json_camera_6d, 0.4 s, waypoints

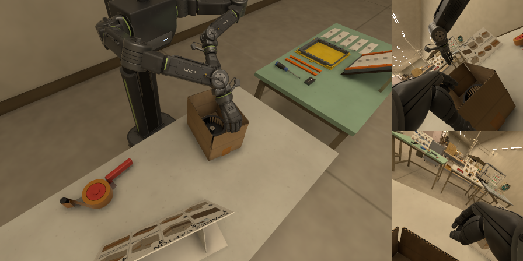R 154 -15 851, 15 62 77, 41 67 -62, 4, tips 12 31 104, 17 48 105, 3 48 105, -11 48 102, -23 50 92. L 61 -250 1048, -8 83 55, -27 -55 79, 81, tips 13 16 101, 18 -84 105, 3 -84 105, -10 -83 102, -24 -83 88. Base. Camera 893, 4 -62 -78
{"right": {"position": [0.154, -0.015, 0.851], "rotation": [0.900, -0.409, 0.151, 0.409, 0.671, -0.618], "gripper": 0.004, "thumb": [0.012, 0.031, 0.104], "index": [0.017, 0.048, 0.105], "middle": [0.003, 0.048, 0.105], "ring": [-0.011, 0.048, 0.102], "little": [-0.023, 0.050, 0.092]}, "left": {"position": [0.061, -0.250, 1.048], "rotation": [-0.958, 0.084, -0.273, -0.273, -0.547, 0.791], "gripper": 0.081, "thumb": [0.013, 0.016, 0.101], "index": [0.018, -0.084, 0.105], "middle": [0.003, -0.084, 0.105], "ring": [-0.010, -0.083, 0.102], "little": [-0.024, -0.083, 0.088]}, "base": [0.000, 0.000, 0.000]}

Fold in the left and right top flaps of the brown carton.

{"right": {"position": [0.168, 0.011, 0.858], "rotation": [0.899, -0.413, 0.146, 0.407, 0.665, -0.626], "gripper": 0.004, "thumb": [0.012, 0.031, 0.105], "index": [0.017, 0.048, 0.105], "middle": [0.003, 0.047, 0.105], "ring": [-0.011, 0.048, 0.102], "little": [-0.023, 0.050, 0.092]}, "left": {"position": [0.020, -0.243, 1.055], "rotation": [-0.889, 0.193, -0.416, -0.458, -0.415, 0.786], "gripper": 0.056, "thumb": [0.013, 0.000, 0.104], "index": [0.018, -0.066, 0.105], "middle": [0.003, -0.065, 0.105], "ring": [-0.010, -0.063, 0.102], "little": [-0.024, -0.071, 0.091]}, "base": [0.000, 0.000, 0.001]}
